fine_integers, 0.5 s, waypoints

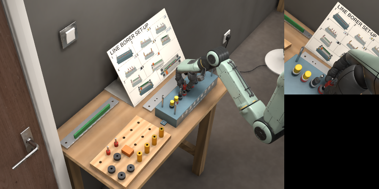R 520 -162 123, 1 0 -100, 99 -17 0, 8, tips 19 41 149, 30 68 150, 7 67 149, -14 51 67. Base. Camera 71 1035 1426, 33 -59 -73, -87 -49 0
52048,-16211,12339,24024,20231,93,792,1921,4074,14892,3035,6823,15035,742,6731,14932,-1363,5138,6748,0,0,0

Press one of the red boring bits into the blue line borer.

52025,-16139,11376,23964,20176,723,0,2061,5049,14647,2871,6042,14754,742,6451,14784,-1360,5084,6770,-1,1,1
